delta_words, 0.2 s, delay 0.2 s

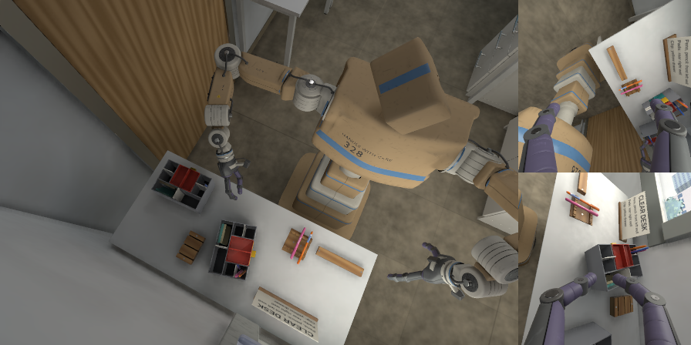R -82 1101 269, 23 68 -69, -38 -59 -71, 22, tips 0 -20 146, 0 19 146. L 445 932 23, -20 96 20, -79 -3 -61, 126, tips 0 75 146, 0 -74 147. Base. Camera 1316, 0 95 30, 100 0 0

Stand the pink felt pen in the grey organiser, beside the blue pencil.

R right 97 down 42 near 36 tipnear 3 ccw 18 tipleft 19 open 1t500500500i500500500 L right 0 tipaway 0 B500500500
